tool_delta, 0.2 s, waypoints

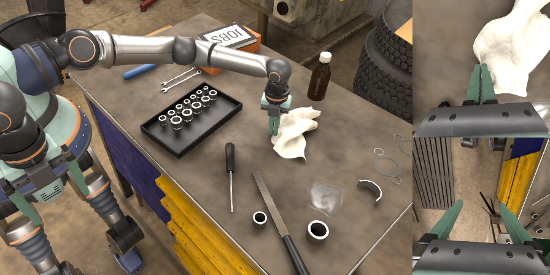R -280 515 329, 0 100 0, 76 0 65, 80. L 179 787 747, 4 100 -2, 94 -4 -32, 3. Camera 1651, -3 73 68, 100 4 0

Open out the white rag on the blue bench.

R500501500 L500501483502500499498
